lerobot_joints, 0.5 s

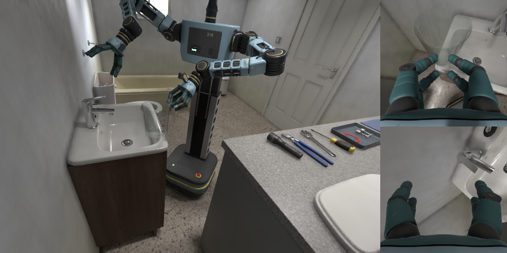R joints -36 133 31 117 -118 54 96, 575 -297 457, 69 -23 -68, -63 26 -73, 112, tips 19 -66 131, 19 66 131, -19 66 131, -19 -66 131. L joints 84 41 -106 122 -155 57 -12, 507 32 327, 68 -33 -66, -45 -89 -2, 16, tips 19 15 131, 19 -17 131, -19 -17 131, -19 16 131. Torso joints 806. Camera 1171 380 695, -79 -30 -54, -41 90 11
{"right_j1.pos": -36.0, "right_j2.pos": 132.5, "right_j3.pos": 30.5, "right_j4.pos": 117.4, "right_j5.pos": -118.3, "right_j6.pos": 54.1, "right_j7.pos": 96.0, "right_grip.pos": 100, "right_thumb_x.pos": 18.6, "right_thumb_y.pos": -65.9, "right_thumb_z.pos": 131.1, "right_index_x.pos": 18.6, "right_index_y.pos": 65.8, "right_index_z.pos": 131.2, "right_middle_x.pos": -18.6, "right_middle_y.pos": 65.7, "right_middle_z.pos": 131.2, "right_ring_x.pos": -18.6, "right_ring_y.pos": -65.7, "right_ring_z.pos": 131.2, "left_j1.pos": 83.9, "left_j2.pos": 40.5, "left_j3.pos": -105.9, "left_j4.pos": 121.8, "left_j5.pos": -155.0, "left_j6.pos": 56.7, "left_j7.pos": -11.7, "left_grip.pos": 14, "left_thumb_x.pos": 18.6, "left_thumb_y.pos": 15.1, "left_thumb_z.pos": 130.9, "left_index_x.pos": 18.6, "left_index_y.pos": -17.0, "left_index_z.pos": 131.0, "left_middle_x.pos": -18.6, "left_middle_y.pos": -16.5, "left_middle_z.pos": 130.9, "left_ring_x.pos": -18.6, "left_ring_y.pos": 15.6, "left_ring_z.pos": 130.6, "t1.pos": 806.2}

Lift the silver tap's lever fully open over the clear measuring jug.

{"right_j1.pos": -37.3, "right_j2.pos": 131.3, "right_j3.pos": 28.7, "right_j4.pos": 117.2, "right_j5.pos": -125.9, "right_j6.pos": 50.2, "right_j7.pos": 94.9, "right_grip.pos": 100, "right_thumb_x.pos": 18.6, "right_thumb_y.pos": -65.8, "right_thumb_z.pos": 131.2, "right_index_x.pos": 18.6, "right_index_y.pos": 65.7, "right_index_z.pos": 131.2, "right_middle_x.pos": -18.6, "right_middle_y.pos": 65.7, "right_middle_z.pos": 131.2, "right_ring_x.pos": -18.6, "right_ring_y.pos": -65.7, "right_ring_z.pos": 131.2, "left_j1.pos": 81.1, "left_j2.pos": 22.9, "left_j3.pos": -108.3, "left_j4.pos": 111.2, "left_j5.pos": -156.5, "left_j6.pos": 47.5, "left_j7.pos": -16.5, "left_grip.pos": 1, "left_thumb_x.pos": 18.6, "left_thumb_y.pos": -0.8, "left_thumb_z.pos": 124.0, "left_index_x.pos": 18.6, "left_index_y.pos": 7.0, "left_index_z.pos": 119.4, "left_middle_x.pos": -18.6, "left_middle_y.pos": 7.2, "left_middle_z.pos": 119.6, "left_ring_x.pos": -18.6, "left_ring_y.pos": -7.1, "left_ring_z.pos": 120.1, "t1.pos": 806.1}
